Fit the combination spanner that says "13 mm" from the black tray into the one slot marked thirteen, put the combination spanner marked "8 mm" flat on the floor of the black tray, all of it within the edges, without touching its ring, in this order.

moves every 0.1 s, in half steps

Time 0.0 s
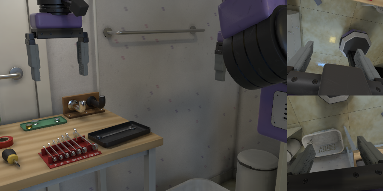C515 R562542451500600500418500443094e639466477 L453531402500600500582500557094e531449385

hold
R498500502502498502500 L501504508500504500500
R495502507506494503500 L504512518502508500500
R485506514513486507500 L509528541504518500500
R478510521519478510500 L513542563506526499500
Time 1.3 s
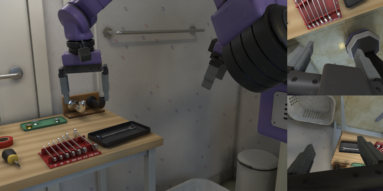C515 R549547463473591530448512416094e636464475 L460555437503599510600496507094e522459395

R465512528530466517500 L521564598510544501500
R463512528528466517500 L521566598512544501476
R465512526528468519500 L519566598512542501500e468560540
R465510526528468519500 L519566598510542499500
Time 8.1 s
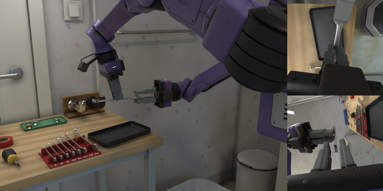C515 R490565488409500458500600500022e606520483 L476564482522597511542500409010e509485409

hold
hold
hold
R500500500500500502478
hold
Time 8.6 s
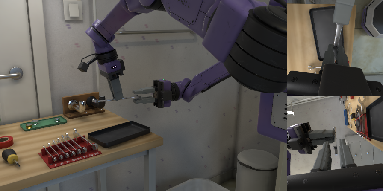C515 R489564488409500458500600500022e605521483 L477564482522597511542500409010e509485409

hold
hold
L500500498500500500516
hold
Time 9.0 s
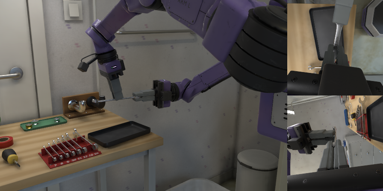C515 R489565488409500458499600500005e605521483 L476564482522597510542500409011e509485409

hold
L500498500
R500498498506500501500
R502498498532500515500 L498500498498500502500
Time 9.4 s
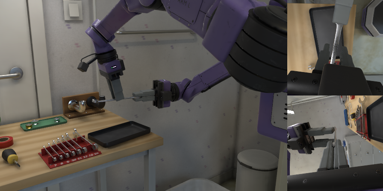C515 R489565488409500458499600502005e605521483 L476564482522597510542500409026e509485409

R502498500564500529500 L494502497497500506500
R502500500594500544500 L492504497495500509500
R500500500611500552500e500504500 L492504497495500511500
R500500500619500557500 L491504495497500508500
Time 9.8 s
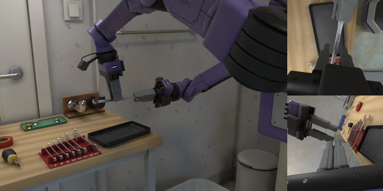C515 R489565488409500458475581554005e606522483 L475565481517598508542500409026e510485410

R500498500621500557500e496500500 L491504495497500508500
R500500498615500553500 L489502495497500510500
R500500498602500549500 L490502497495500511500
R500500500579500537500 L491502495495500511500
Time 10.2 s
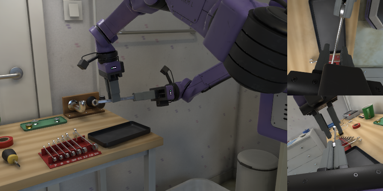C515 R489565487409500458459519589005e606522483 L473565480511599506542501409026e511485410

R502498502553500526500 L491504495495500509500
R500498502528500513500
hold
hold
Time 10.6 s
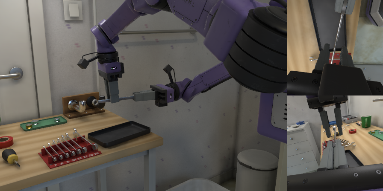C515 R489564488409500458458500591005e607523484 L472566480508600504542500409026e512485411

L500498500500500500474
hold
hold
hold
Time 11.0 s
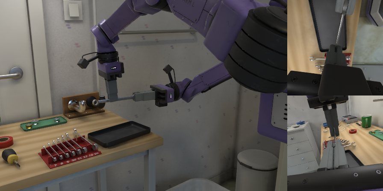C515 R489564488409500458458500591005e607523484 L472566480508600504542500409003e512485411

R500500500500500500523
hold
hold
hold
R502498500 L498500498
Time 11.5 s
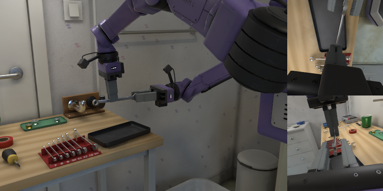C515 R489565488409500458458500591028e607523483 L472566480508600504542500409003e512485411

R508498501 L491500495
R517498506 L481500490
R527500511498500500500 L466500484500496500500
R532502517496502496500 L455502479500490500500
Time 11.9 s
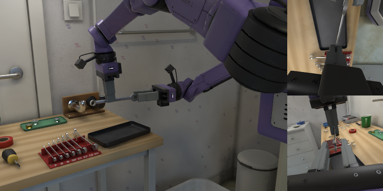C515 R492564489409500458458500591028e609522485 L469566478508600504543500409003e511485411

R530504515485502492500 L457508477500480500500
R519504508476504487500 L466514480500470500500
R506506501468504483500 L476516485500462502500
R498506498464506480500 L480516486500458502500
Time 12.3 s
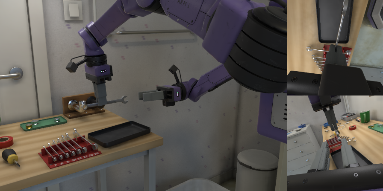C515 R495565490409501459460511591028e612520487 L463567475508600505554500416003e508486409

R496508498459508478500 L485516488500456500500
R496508496459508478500 L485518488500454500500
R495510494459508478500e500498502 L485518488500454500500
R493510495459506478500 L483518490500454500500
